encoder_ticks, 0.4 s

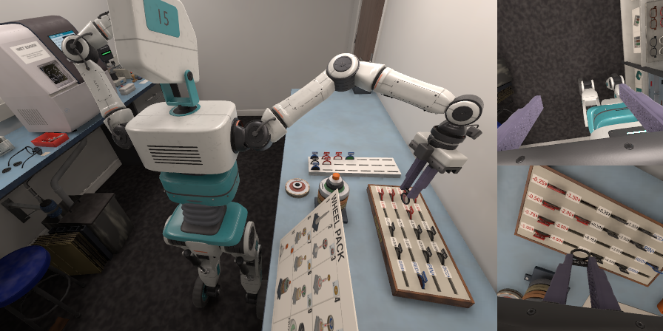R joints 141 49 72 73 45 85 132, -1 -701 162, -6 16 -98, -97 -26 1, 25. L joints 161 28 -118 84 149 -109 50, 335 163 433, 0 0 -100, 0 -100 0, 128. Torso joints 389. Base. Camera -566 -377 700, 75 22 -62, 20 -97 -11
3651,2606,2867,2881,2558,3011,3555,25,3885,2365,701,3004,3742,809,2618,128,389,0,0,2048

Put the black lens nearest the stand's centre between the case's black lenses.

3720,2731,2784,2826,2603,3006,3642,0,3885,2364,701,3002,3741,808,2617,128,389,0,0,2048
